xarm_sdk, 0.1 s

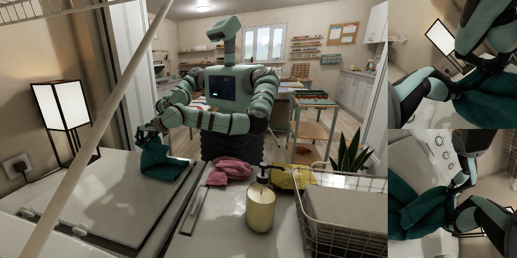R 504 -29 159, 18 -37 -91, 98 3 19, 0, tips 11 30 105, 17 41 105, 2 43 107. L 585 12 158, 18 -36 -92, -61 69 -39, 0, tips 12 -33 106, 19 -44 106, 5 -44 106. Base. Camera 886 690 470, -61 -71 -35, -75 66 -6
right.set_servo_cartesian([503.8, -29.2, 159.3, 168.4, 21.8, 87.5])
right.set_gripper_position(0)
right.move_thumb(11.1, 29.9, 105.4)
right.move_index(16.9, 41.4, 105.2)
right.move_middle(2.3, 42.7, 106.7)
left.set_servo_cartesian([585.1, 11.5, 157.8, -156.8, -5.2, -141.1])
left.set_gripper_position(0)
left.move_thumb(12.0, -32.7, 105.6)
left.move_index(18.7, -43.6, 105.9)
left.move_middle(4.7, -44.4, 105.8)
base.move(0.0, 0.0, 0.0)

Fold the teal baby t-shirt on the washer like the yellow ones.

right.set_servo_cartesian([512.1, -46.6, 149.5, 168.4, 21.9, 87.5])
right.move_thumb(15.6, 56.6, 94.5)
right.move_index(16.2, 25.9, 98.4)
right.move_middle(4.2, 32.0, 100.9)
left.set_servo_cartesian([593.1, -6.0, 148.5, -156.6, -5.1, -141.0])
left.set_gripper_position(2)
left.move_thumb(15.0, -59.4, 93.9)
left.move_index(15.5, -25.2, 96.9)
left.move_middle(4.2, -35.9, 101.7)
